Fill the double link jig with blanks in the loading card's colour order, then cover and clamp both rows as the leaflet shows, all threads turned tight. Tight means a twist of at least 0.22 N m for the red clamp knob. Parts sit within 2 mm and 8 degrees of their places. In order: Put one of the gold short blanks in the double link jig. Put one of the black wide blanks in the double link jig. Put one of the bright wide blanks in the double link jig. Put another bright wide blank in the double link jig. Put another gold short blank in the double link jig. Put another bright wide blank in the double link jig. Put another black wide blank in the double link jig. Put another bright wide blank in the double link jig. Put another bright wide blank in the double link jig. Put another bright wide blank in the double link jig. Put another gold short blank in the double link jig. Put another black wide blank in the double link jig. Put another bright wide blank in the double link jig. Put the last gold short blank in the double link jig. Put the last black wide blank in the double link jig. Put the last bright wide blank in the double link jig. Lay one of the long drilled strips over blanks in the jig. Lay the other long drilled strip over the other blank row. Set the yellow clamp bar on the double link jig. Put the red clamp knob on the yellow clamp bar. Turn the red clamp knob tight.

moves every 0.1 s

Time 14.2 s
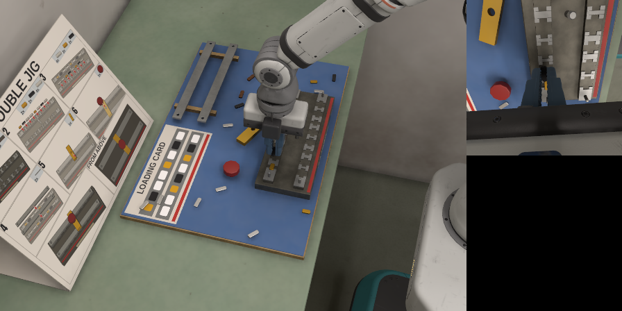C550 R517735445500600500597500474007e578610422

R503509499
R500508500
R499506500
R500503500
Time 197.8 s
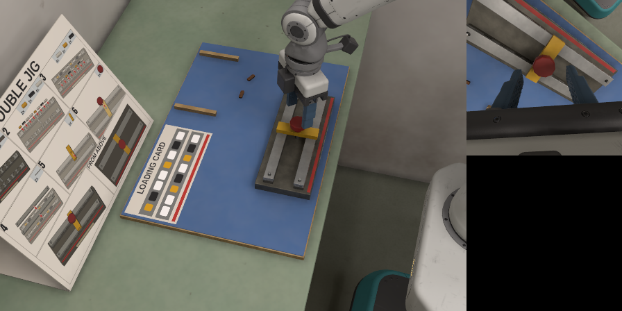C550 R529721459500600500540500408056e593606422

R500450500
R500455500
R500465500
R500477500
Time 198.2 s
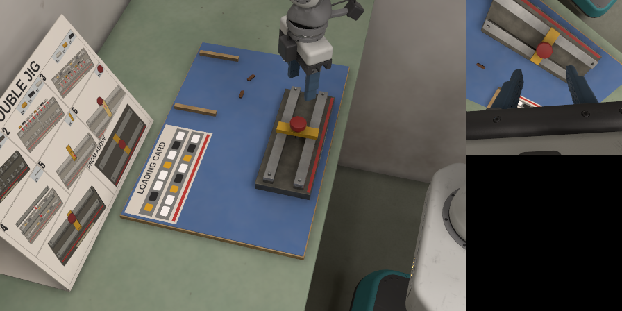C550 R528703459500600500540500408056e601604417

R500487500
R500494500
hold
hold
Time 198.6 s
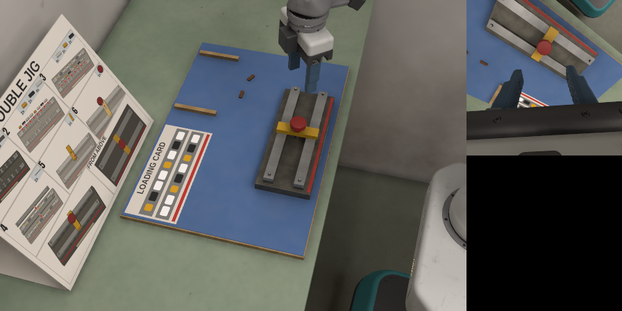C550 R529700459500600500540500408056e602604416

hold
hold
hold
hold
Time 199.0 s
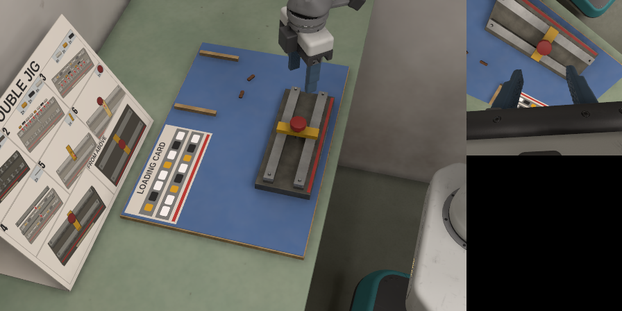C550 R529700459500600500540500408056e602604416

hold
hold
hold
hold
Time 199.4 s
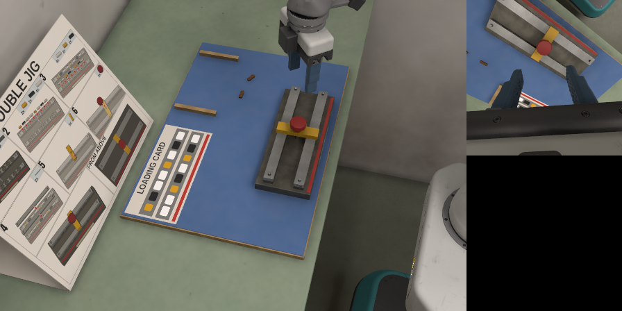C550 R529700459500600500540500408056e602604416

done
